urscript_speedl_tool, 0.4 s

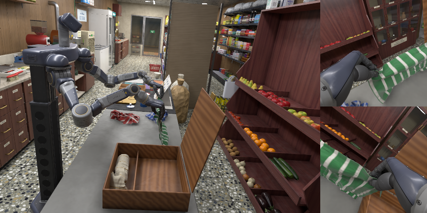R 42 492 1224, 30 95 11, 95 -31 9, 0, tips 15 39 125, 25 49 125, 3 47 125, -12 47 122, -28 49 109. L 38 492 1607, 23 86 -46, -94 31 12, 0, tips 14 -43 126, 21 -52 126, 4 -50 127, -13 -47 122, -28 -49 109. Base. Camera 745, 3 33 94, 100 -8 0

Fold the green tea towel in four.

speedl(in_tool([0.006, -0.125, 0.045, -0.01, -0.10, 0.07]), a=5) # right
rq_move(255) # right
set_thumb([0.000, 0.000, 0.000]) # right
set_index([0.000, 0.000, 0.000]) # right
set_middle([0.000, 0.000, 0.000]) # right
set_ring([0.000, 0.000, 0.000]) # right
set_little([0.000, 0.000, 0.000]) # right
speedl(in_tool([-0.006, 0.125, 0.046, 0.00, -0.04, 0.01]), a=5) # left
rq_move(254) # left
set_thumb([0.000, 0.000, 0.000]) # left
set_index([0.000, 0.000, 0.000]) # left
set_middle([0.000, 0.000, 0.000]) # left
set_ring([0.000, 0.000, 0.000]) # left
set_little([0.000, 0.000, 0.000]) # left
set_base([0.000, 0.000, 0.000])
